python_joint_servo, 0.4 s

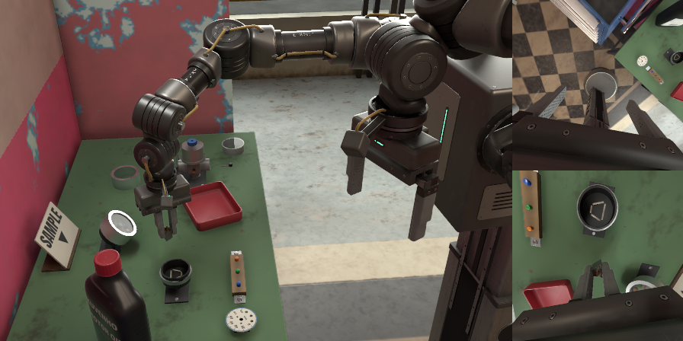R joints 93 11 -113 66 -71 11 38, 621 -160 83, 0 0 -100, 96 29 0, 17. L joints 159 43 -118 136 -70 49 -161, 331 280 417, 0 0 -100, 34 -94 0, 110. Torso joints 886. Base. Camera 618 833 862, -17 -82 -54, -98 21 -1
right.servo_j([1.615, 0.200, -1.965, 1.145, -1.232, 0.198, 0.672])
right.gripper.move(0.017)
left.servo_j([2.776, 0.749, -2.062, 2.371, -1.226, 0.862, -2.807])
left.gripper.move(0.110)
torso.move(0.886)
base.move(0.000, 0.000, 0.000)

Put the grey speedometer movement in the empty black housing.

right.servo_j([1.617, 0.018, -1.958, 1.045, -1.253, 0.229, 1.131])
right.gripper.move(0.014)
left.servo_j([2.768, 0.751, -2.058, 2.377, -1.222, 0.854, -2.798])
torso.move(0.890)
